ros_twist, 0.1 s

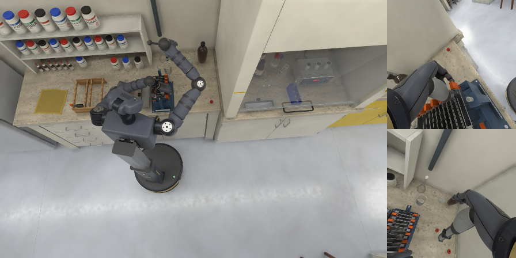R 599 -119 478, 0 0 -100, 100 0 0, 96, tips 15 -12 123, 21 106 124, 4 106 125, -13 107 122, -28 104 102. L 421 -107 181, 0 2 -100, -23 97 2, 9, tips 14 -28 124, 16 -60 126, 7 -44 65, -10 -42 58, -22 -41 52. Base. Camera -382 -475 1690, 35 7 -93, 18 -98 -1

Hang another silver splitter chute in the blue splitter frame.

right_twist: {linear: {x: 0.000, y: 0.000, z: 0.000}, angular: {x: 0.00, y: 0.00, z: 0.00}}
right_gripper: {position: 0.096}
right_thumb: {thumb_x: 0.000, thumb_y: 0.000, thumb_z: 0.000}
right_index: {index_x: 0.000, index_y: 0.000, index_z: 0.000}
right_middle: {middle_x: 0.000, middle_y: 0.000, middle_z: 0.000}
right_ring: {ring_x: 0.000, ring_y: 0.000, ring_z: 0.000}
right_little: {little_x: 0.000, little_y: 0.000, little_z: 0.000}
left_twist: {linear: {x: 0.007, y: 0.016, z: -0.040}, angular: {x: 0.00, y: 0.00, z: 0.00}}
left_gripper: {position: 0.000}
left_thumb: {thumb_x: 0.000, thumb_y: 0.000, thumb_z: 0.000}
left_index: {index_x: 0.000, index_y: 0.000, index_z: 0.000}
left_middle: {middle_x: 0.000, middle_y: 0.000, middle_z: 0.000}
left_ring: {ring_x: 0.000, ring_y: 0.000, ring_z: 0.000}
left_little: {little_x: 0.000, little_y: 0.000, little_z: 0.000}
cmd_vel: {linear: {x: 0.000, y: 0.000}, angular: {z: 0.00}}
